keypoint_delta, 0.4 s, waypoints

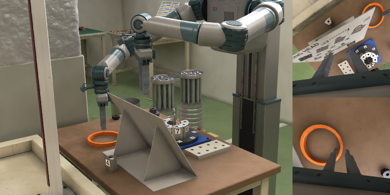R -226 678 1878, 0 100 0, -18 0 98, 28. L -19 425 1584, 0 100 0, -19 0 98, 60. Base. Camera 725, -1 28 96, 100 3 0

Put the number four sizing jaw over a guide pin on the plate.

R500500500 L434491425461500480535499516 B500500500
